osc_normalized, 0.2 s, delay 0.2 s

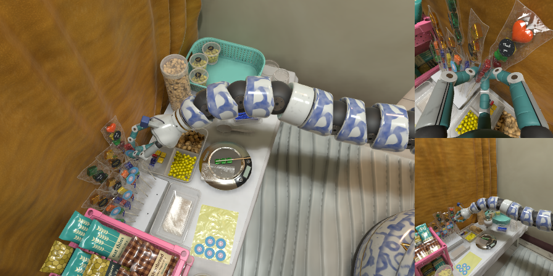R 957 365 459, 45 74 -50, 67 -65 -35, 9, tips 0 -17 147, 8 6 143, -7 7 143. Camera 570 470 1185, 32 -32 -89, -74 -67 -3

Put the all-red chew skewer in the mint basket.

[0.016, -0.010, -0.011, 0.087, 0.021, 0.119, 1.00, 0.000, 0.000, 0.000, 0.000, 0.000, 0.000, 0.000, 0.000, 0.000]
